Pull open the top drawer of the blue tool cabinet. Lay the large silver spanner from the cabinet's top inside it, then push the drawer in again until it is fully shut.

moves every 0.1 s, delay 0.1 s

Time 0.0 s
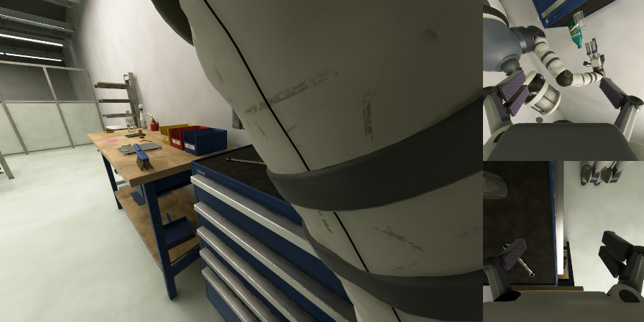C520 R513512332500600500431500427120e501484273 L436509260594507534471463588120e399516176

hold
R501495499 L501495499e504490499
R503486498501500501500e510484494 L503486497501500501500e510474498
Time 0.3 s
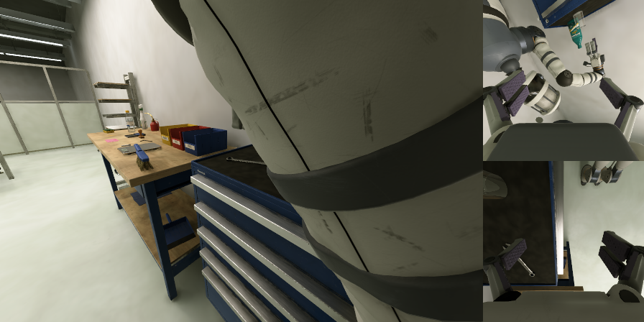C520 R513511332500600500431500427120e501484273 L436508260594507534470464588120e400515176

R504479497e519471488 L504478497e515461498
R502479498501500501500e525467488 L502479498501500501500e517459501
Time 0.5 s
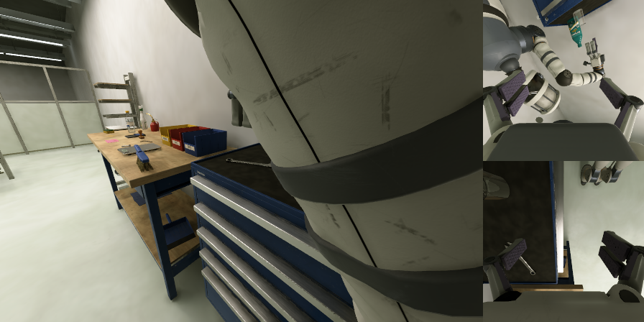C520 R513511333499600501431500427120e503482273 L435507261594507534471462588120e401511177

R498487501500500500500e524472492 L498488502499500500500e515468505
R495499504499500499500e514486499 L495500505498500499500e508483508
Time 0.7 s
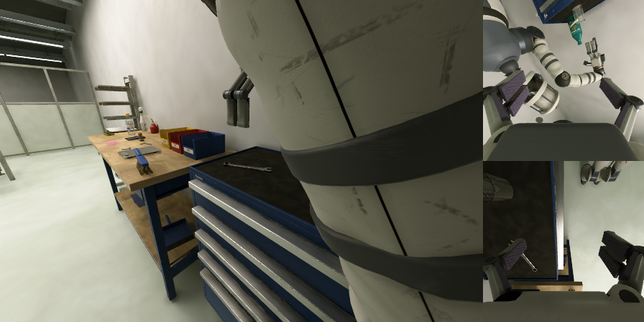C520 R510511335499600501431500427120e503482273 L433508263594507534471461588120e400510180

R496503504499500499500e505496502 L496504504e503493505
R498503502e500501502 L498504502
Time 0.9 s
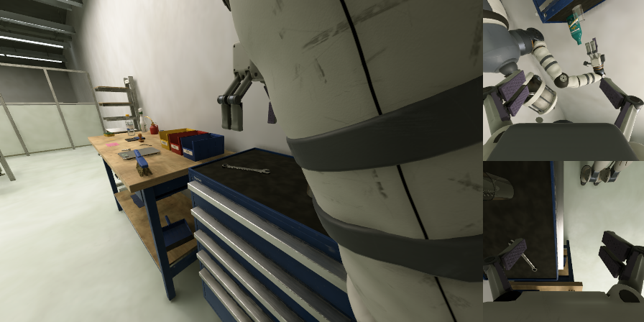C520 R508513337500600500431500427120e506480274 L430510265594507534471463588120e401508182

hold
hold
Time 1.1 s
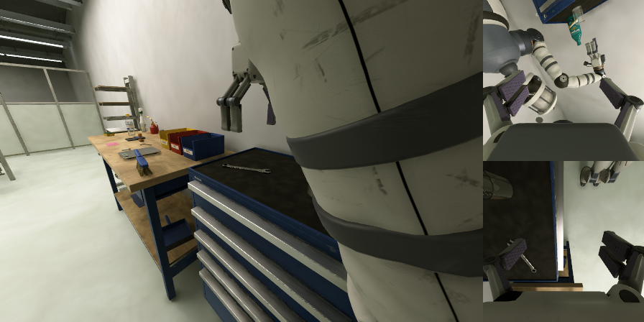C520 R508513337500600500431500427120e506480274 L430510265594507534471463588120e402508183

R500503505499506502495 L508507507502499502495
R499507511497513504489 L515514516505498505488
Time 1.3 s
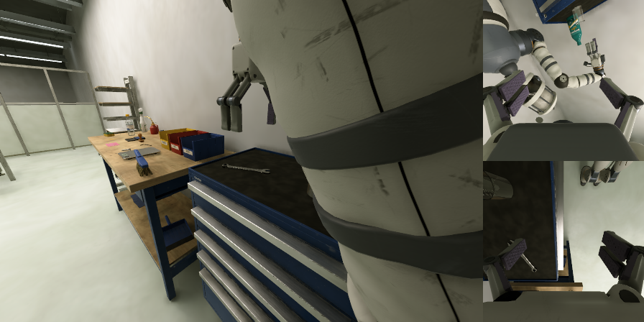C520 R508514338499600500429499429120e506480275 L432511266594507534471462588120e402507184

R500510516496518505500 L521520522508498508500
R501511518496520506480 L524523525509498510479
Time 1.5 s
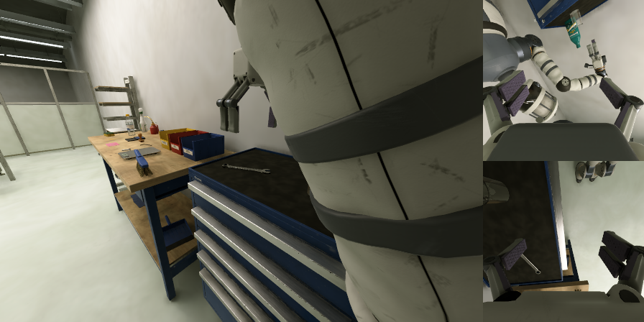C520 R508515340496600497423496436120e507481277 L435514269593509536471458586120e402507184

R500513520496524507500 L526527528510498511500
R500514523495526507488 L529529532511498512479
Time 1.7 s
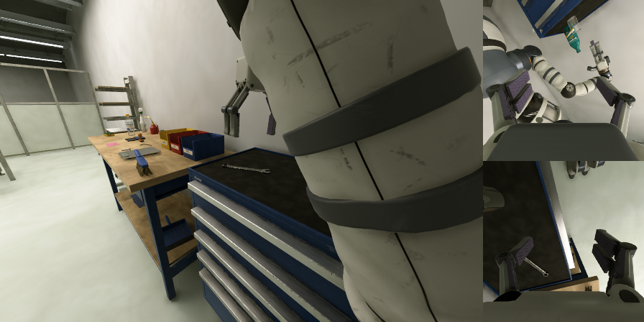C520 R508517344491600495414490450100e507481282 L440520275592514537474450582101e402507187

R500515524495527508500 L531531533512497512500
R500515524495527508491 L531531533512497512490
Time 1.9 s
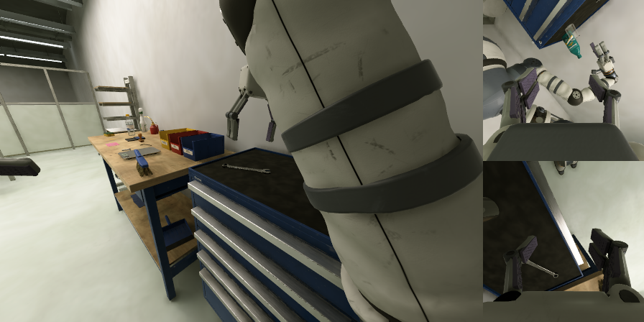C520 R508521349485599493407484468091e508482287 L446526282590518540477441578090e402507191

R500515523495528508500e503508522 L531531533512497513500
R499514524495528508492 L531531533512497513491
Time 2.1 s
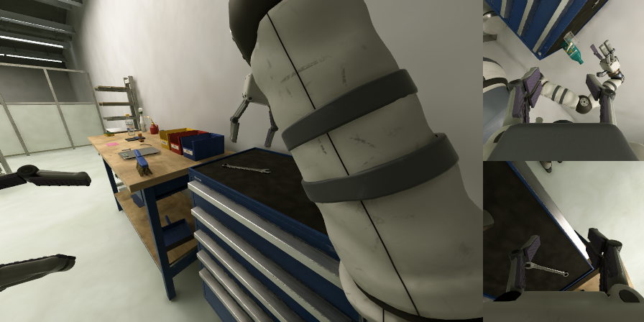C520 R508525355477597493403476493082e510484294 L454534291587523544483431570080e403508199

R499514525495527508500 L531531534512497512500
R500515525495527508491 L531531534512497512492
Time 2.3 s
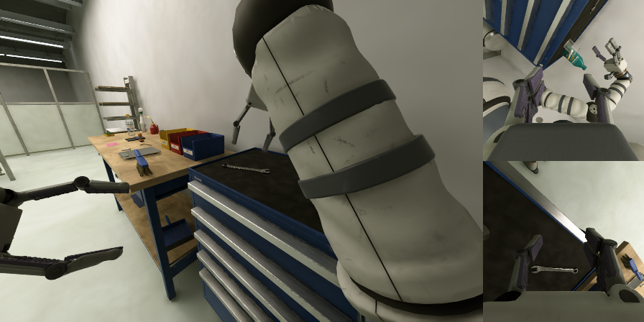C520 R508527359472596494404472509074e510485297 L459539296585526547487425565071e403508202

R500515524495528508500 L530531533512497513500
R500514524495528508492 L530531532512496513495
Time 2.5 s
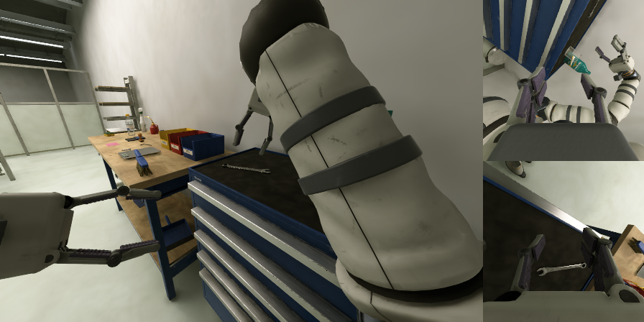C520 R508530364465594496410468529065e512487301 L466545303582529550493419558063e404510209

R500514524496527508500e501508513 L531531533512496512500
R500515524496527508492e499509512 L532531533512497512497
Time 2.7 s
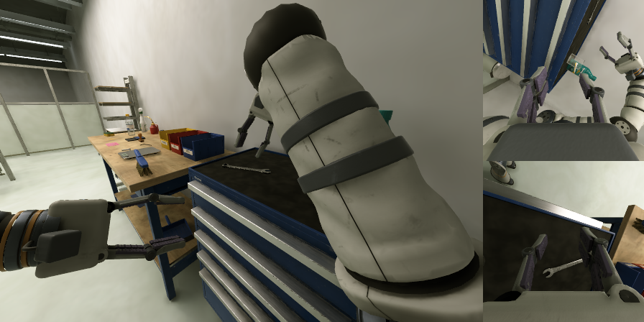C520 R508534371459591502422464552057e513490305 L474554312577532556501413549058e407515220

R499515525495528508500 L530530534512497512500
R499514525495528508495 L530530533512497512500
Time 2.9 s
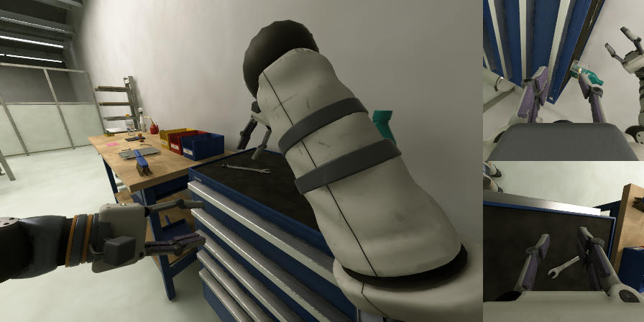C520 R508537376454589507437462568049e513491308 L481560319573533559508409541055e410520227

R500513524495527508500 L528527530511497511500
R500514524495527508497 L525524526510497510497
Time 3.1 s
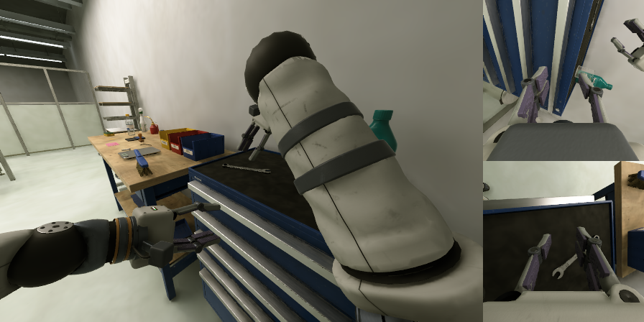C520 R508539380452587511450462578044e514492309 L486565324570534562513408536055e412522231

R500515524495528508500 L521521523509497509500
R500515525495528508500e494510506 L517517519508498507500
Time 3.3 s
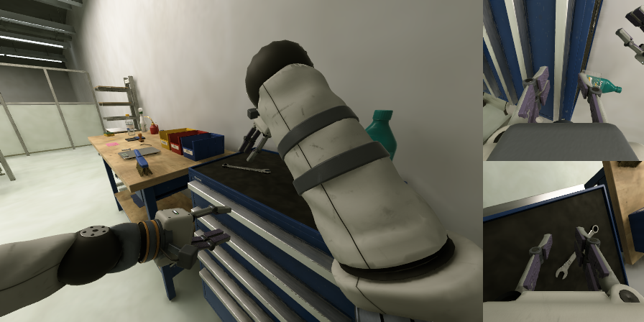C520 R508543386450584519474464589041e514495312 L491571330566535566520406529052e418529239

R500514525496528507500e492511507 L510510511
R500514524496527507496e493510506
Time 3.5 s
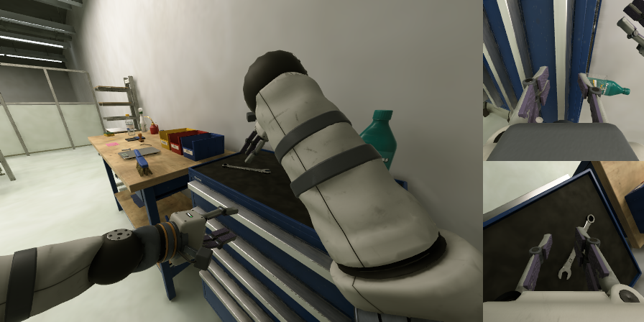C520 R508546392450582526494467594041e512497314 L494573333565534568523406525052e420532241

R500513521496525507500e493509504
R501511519496523506500 L500499500500499500500
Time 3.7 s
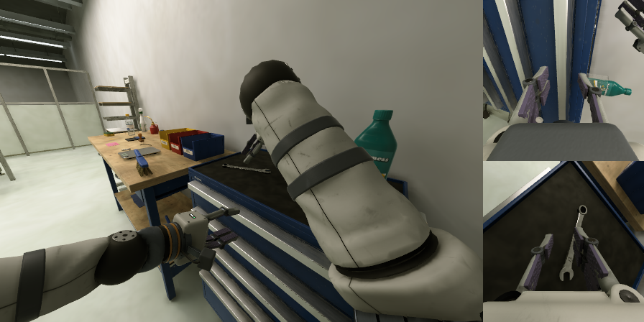C520 R508549396451581532513470595037e511499315 L494573333565534568523406525052e420532242

R501510517497520505500
R500508514498516504500
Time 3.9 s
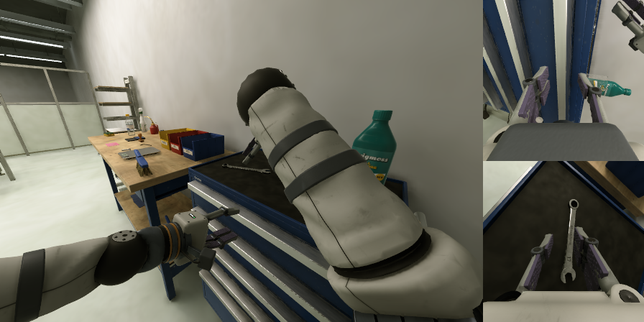C520 R508552400453580537529474592037e510501316 L494573333564534569523406525052e420532242

R499504508499509503500
R499501503
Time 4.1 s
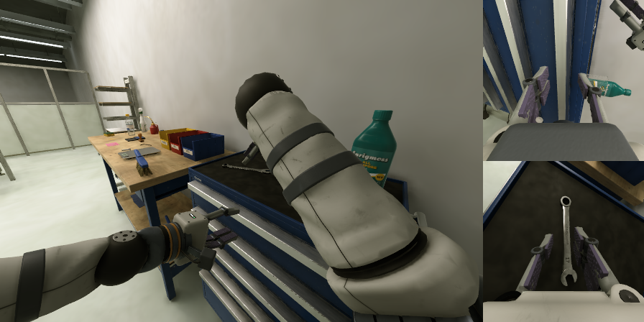C520 R508553402454580540536476590037e510502316 L494573333564534569523406525052e420532241

hold
hold
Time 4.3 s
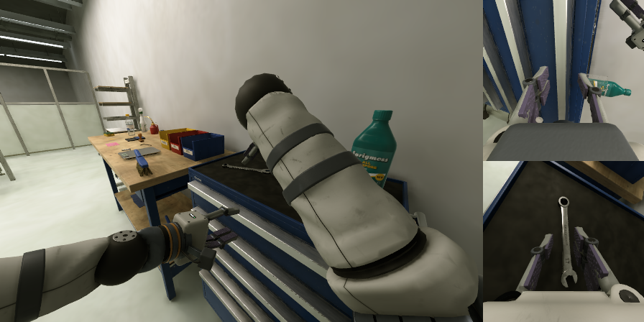C520 R508553402454579540537476590037e510502317 L494573333564534569523406525052e420532242

R500505502500499499500 L503503504
R499509505500498499500 L506506508
R499513508500497500500 L509508510500501501500
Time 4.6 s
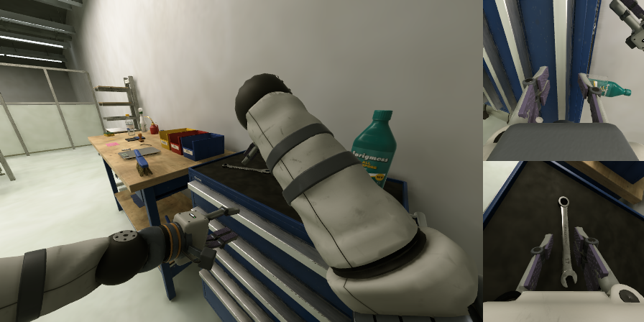C520 R508554403454580540536476590037e510503318 L495574334564534569523406525052e422533243

R499514508500497500500 L509507511501500501497
R499513507500497500500 L508505510
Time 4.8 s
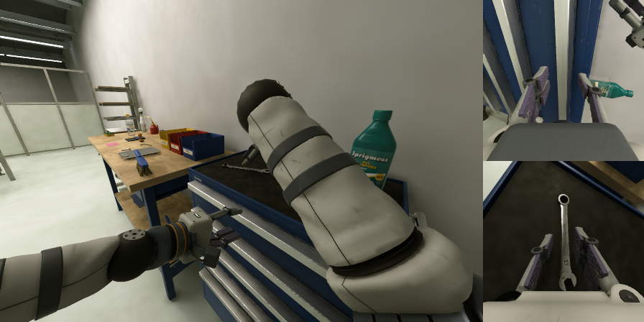C520 R508556404454580539534476591037e511504319 L496575336565534568523406525052e423534244

R499512505 L508504508500500500495
R499509504 L507504508
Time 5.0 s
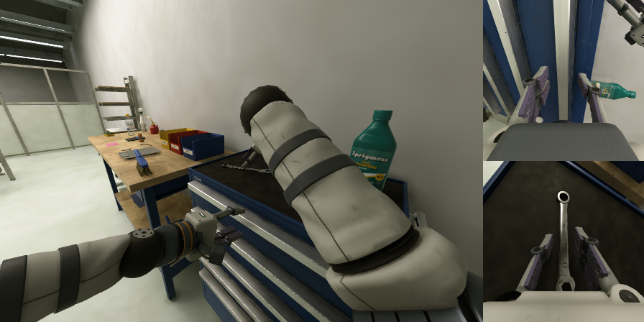C520 R508560406453580537532476592037e513507321 L498577339564534569524406525047e426536246

R500507502 L508504507
R500505501 L506503507
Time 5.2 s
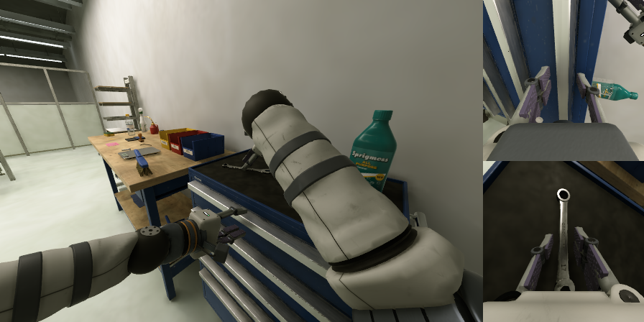C520 R507561407452580537532476592037e513507322 L500578340565534568524406525047e427536247

R500503501 L505502506
hold
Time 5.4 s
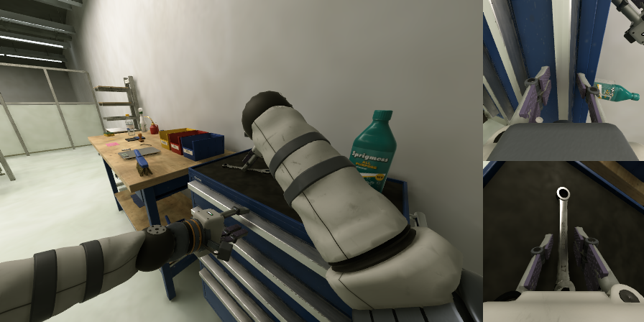C520 R507562407452579538532476592037e513508322 L501578342565534568524406525047e430537249

L501501501
hold
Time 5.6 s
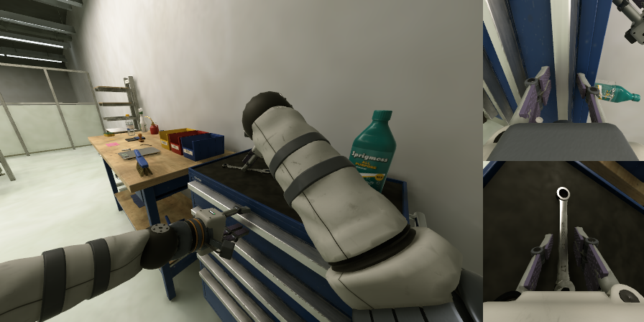C520 R507562407452580537532476592037e513508322 L502579342565534568524406525047e430537249

hold
R500503501
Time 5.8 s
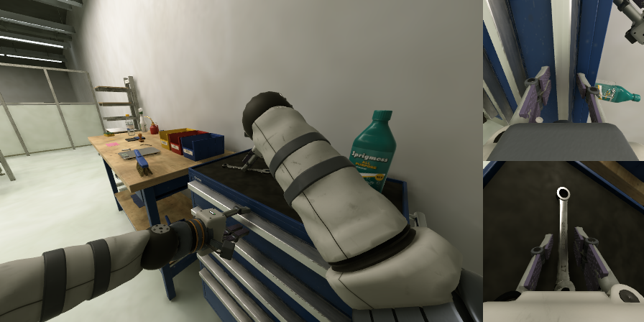C520 R507562407452580537532476592037e513508322 L502579342564534568524406525047e430537249

R500504501500500499477 L499500501500500500460
L499500501500500500460
L500500501500500500460
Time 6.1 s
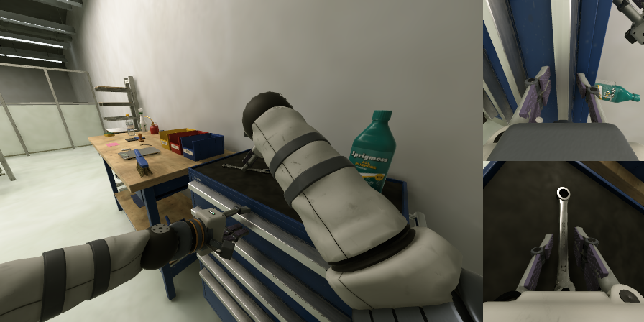C520 R507562407453580537532476592036e513508323 L502579342564534568524406525047e430537249

L501500500500500500460
L500501500500500500472
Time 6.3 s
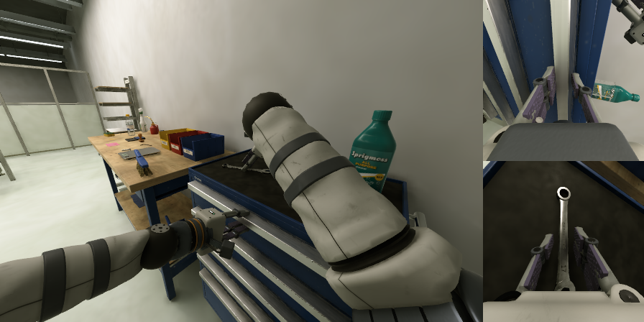C520 R507562407452580537531476592033e513508323 L502578342564534569523406525028e430538249

hold
hold
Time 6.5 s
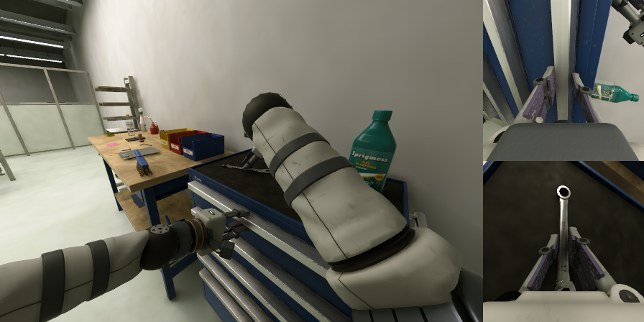C520 R508563407453580537531476592017e513508323 L502578342565533569523406525028e430538249

hold
R499502501500500500494
